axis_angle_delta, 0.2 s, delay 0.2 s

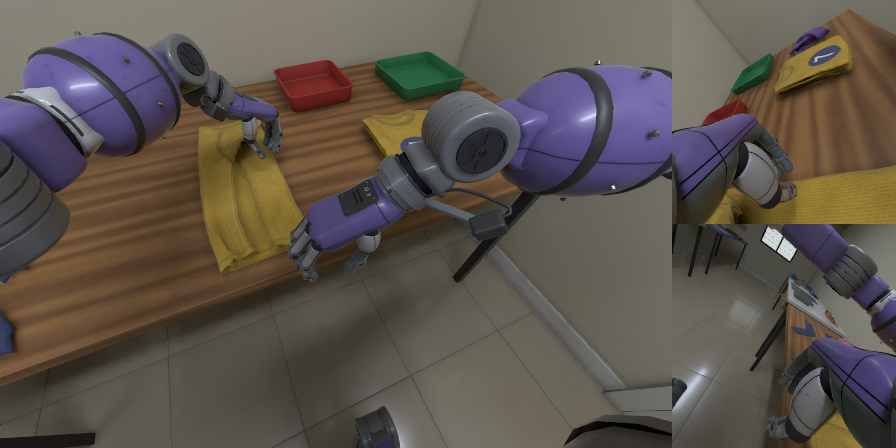R 333 -86 113, 0 17 -98, 17 97 17, 39, tips 15 20 124, 21 74 125, 4 74 125, -13 75 122. L 671 -70 73, 0 0 -100, -40 91 0, 14, tips 15 -33 124, 21 -61 126, 4 -62 125, -12 -62 122. Base. Head -23 53. Camera 178 -28 435, 55 -23 -80, -38 -92 0

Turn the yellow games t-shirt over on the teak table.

right position: 2.0 -0.7 0.0; rotation: -0.13 0.06 -0.99 6.0; gripper: 4.2; thumb: 0.0 -0.2 0.0; index: 0.0 0.1 0.0; middle: 0.0 0.2 0.0; ring: 0.0 0.1 0.0
left position: -2.6 2.7 0.4; rotation: -0.06 -0.08 0.99 4.8; gripper: 1.9; thumb: 0.0 0.3 0.0; index: 0.0 -0.3 0.0; middle: 0.0 -0.3 0.0; ring: 0.0 -0.3 0.0
head: -0.1 -0.1
